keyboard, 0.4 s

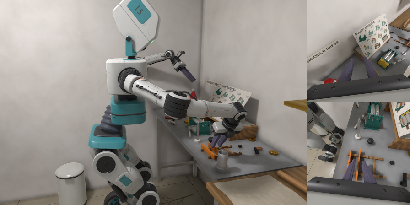R 310 481 1041, -14 83 54, 97 1 25, 28. L 287 242 1638, 65 71 -28, -39 0 -92, 40. Base. Camera 536, 0 24 97, 100 1 0

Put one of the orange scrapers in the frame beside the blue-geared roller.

R> a2 f12 w7
